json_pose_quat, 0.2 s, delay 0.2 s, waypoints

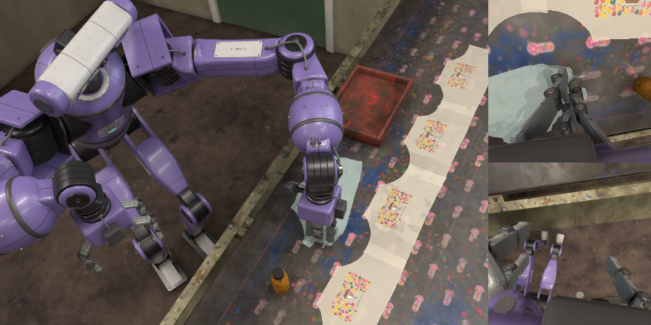R 482 -154 220, 0 0 -100, 0 -100 0, 128. L 667 239 24, 6 -11 -99, 47 -88 12, 0. Camera 1105 -122 1086, -56 27 -78, 61 78 -17
{"right": {"position": [0.482, -0.154, 0.220], "rotation": [0.000, -1.000, 0.000, 0.000], "gripper": 0.128}, "left": {"position": [0.667, 0.239, 0.024], "rotation": [0.061, 0.968, 0.242, 0.014], "gripper": 0.000}}

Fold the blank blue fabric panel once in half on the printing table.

{"right": {"position": [0.482, -0.154, 0.221]}, "left": {"position": [0.664, 0.242, 0.033], "rotation": [0.143, 0.960, 0.239, 0.031], "gripper": 0.003}}
